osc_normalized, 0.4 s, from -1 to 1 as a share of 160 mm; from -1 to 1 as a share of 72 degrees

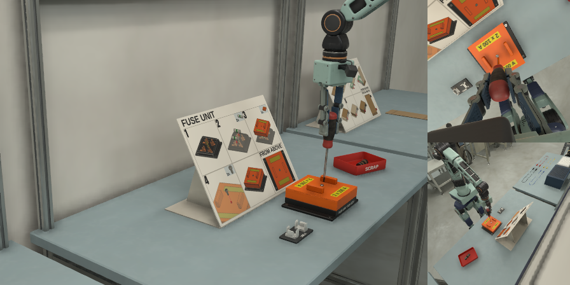R 447 -68 232, -1 0 -100, -31 -95 0, 28. Base. Camera -148 1289 610, 56 -78 -29, -81 -59 2

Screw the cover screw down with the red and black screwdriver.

[0.005, -0.016, -0.001, 0.000, -0.002, 0.691, 0.72, 0.000, 0.000, 0.000]
